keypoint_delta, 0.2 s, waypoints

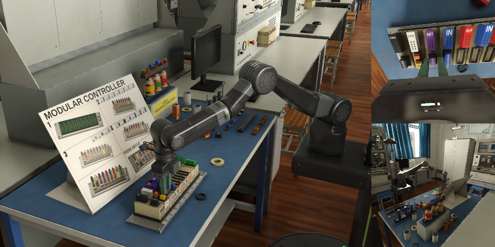R -78 798 1214, 0 100 0, 42 0 91, 21. Base. Camera 886, 0 41 91, 100 1 0

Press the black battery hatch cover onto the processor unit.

R503475508498500499502500497 B500500500
